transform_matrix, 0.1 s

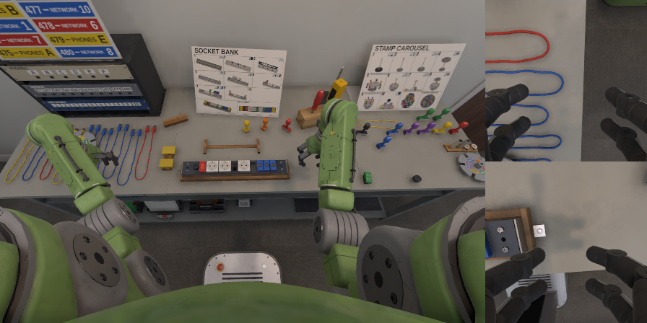R 478 -268 127, 1 1 -100, -6 -100 -1, 39, tips 18 -27 146, 18 28 146, -18 28 147, -18 -28 146. L 435 492 125, 0 0 -100, -100 3 0, 74, tips 18 45 146, 18 -45 147, -18 -45 147, -18 45 147. Base. Camera 100 -1 797, 49 -1 -87, -2 -100 0
right matrix: 0.998 -0.065 0.007 0.478 -0.065 -0.998 0.008 -0.268 0.006 -0.008 -1.000 0.127; gripper: 0.039; thumb: 0.018 -0.027 0.146; index: 0.018 0.028 0.146; middle: -0.018 0.028 0.147; ring: -0.018 -0.028 0.146
left matrix: -0.034 -0.999 -0.003 0.435 -0.999 0.034 0.002 0.492 -0.002 0.003 -1.000 0.125; gripper: 0.074; thumb: 0.018 0.045 0.146; index: 0.018 -0.045 0.147; middle: -0.018 -0.045 0.147; ring: -0.018 0.045 0.147
base: 0.000 0.000 0.000

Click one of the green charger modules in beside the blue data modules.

right matrix: 0.995 -0.099 0.001 0.470 -0.099 -0.995 0.000 -0.332 0.001 0.000 -1.000 0.128; thumb: 0.018 -0.028 0.146
left matrix: -0.034 -0.999 -0.004 0.435 -0.999 0.034 0.003 0.492 -0.003 0.004 -1.000 0.125; index: 0.018 -0.044 0.146
